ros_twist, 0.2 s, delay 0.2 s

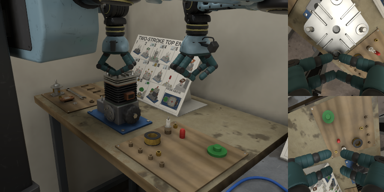R 382 -234 195, 0 1 -100, -87 50 0, 14, tips 19 -15 109, 19 15 109, -19 15 109, -19 -15 109. L 315 10 181, -2 -1 -100, 54 -84 0, 9, tips 19 12 109, 19 -13 109, -19 -7 107, -19 6 108. Base. Camera -278 -561 412, 74 57 -34, 61 -79 0

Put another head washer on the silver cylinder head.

right_twist: {linear: {x: 0.000, y: 0.000, z: 0.000}, angular: {x: 0.00, y: 0.00, z: 0.00}}
right_gripper: {position: 0.014}
right_thumb: {thumb_x: 0.000, thumb_y: 0.000, thumb_z: 0.000}
right_index: {index_x: 0.000, index_y: 0.000, index_z: 0.000}
right_middle: {middle_x: 0.000, middle_y: 0.000, middle_z: 0.000}
right_ring: {ring_x: 0.000, ring_y: 0.000, ring_z: 0.000}
left_twist: {linear: {x: 0.000, y: -0.001, z: -0.018}, angular: {x: 0.00, y: 0.00, z: 0.00}}
left_gripper: {position: 0.000}
left_thumb: {thumb_x: 0.000, thumb_y: 0.000, thumb_z: 0.000}
left_index: {index_x: 0.000, index_y: 0.000, index_z: 0.000}
left_middle: {middle_x: 0.000, middle_y: 0.000, middle_z: 0.000}
left_ring: {ring_x: 0.000, ring_y: 0.000, ring_z: 0.000}
cmd_vel: {linear: {x: 0.000, y: 0.000}, angular: {z: 0.00}}
